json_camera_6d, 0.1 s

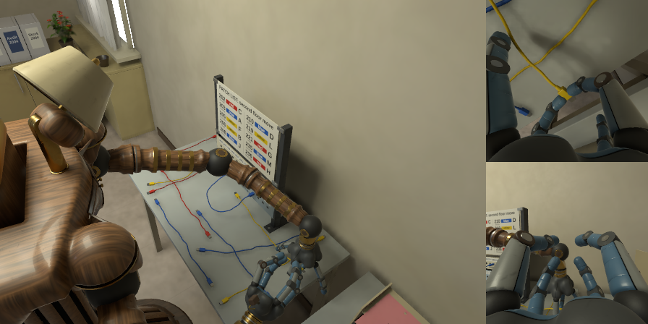R 140 313 1033, 58 -77 26, 73 64 26, 50, tips 0 -35 178, 35 0 179, 0 35 179, -35 0 179. L 235 440 1369, -1 75 66, 76 -42 50, 9, tips 0 14 162, 129 0 170, -1 -15 162, -120 0 175. Base. Camera 2049, 2 -76 -65
{"right": {"position": [0.140, 0.313, 1.033], "rotation": [0.368, -0.038, -0.929, 0.726, 0.636, 0.262], "gripper": 0.050, "thumb": [0.000, -0.035, 0.178], "index": [0.035, 0.000, 0.179], "middle": [0.000, 0.035, 0.179], "ring": [-0.035, 0.000, 0.179]}, "left": {"position": [0.235, 0.440, 1.369], "rotation": [-0.652, -0.503, 0.568, 0.758, -0.424, 0.495], "gripper": 0.009, "thumb": [0.000, 0.014, 0.162], "index": [0.129, 0.000, 0.170], "middle": [-0.001, -0.015, 0.162], "ring": [-0.120, 0.000, 0.175]}, "base": [0.000, 0.000, 0.000]}

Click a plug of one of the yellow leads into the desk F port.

{"right": {"position": [0.140, 0.313, 1.033], "rotation": [0.367, -0.038, -0.930, 0.726, 0.636, 0.261], "gripper": 0.050, "thumb": [0.000, -0.034, 0.178], "index": [0.034, 0.000, 0.179], "middle": [0.000, 0.034, 0.179], "ring": [-0.034, 0.000, 0.179]}, "left": {"position": [0.213, 0.406, 1.333], "rotation": [-0.671, -0.492, 0.554, 0.741, -0.429, 0.516], "gripper": 0.000, "thumb": [0.000, 0.006, 0.156], "index": [0.121, 0.000, 0.175], "middle": [0.000, -0.001, 0.152], "ring": [-0.116, 0.000, 0.177]}, "base": [0.000, 0.000, 0.000]}
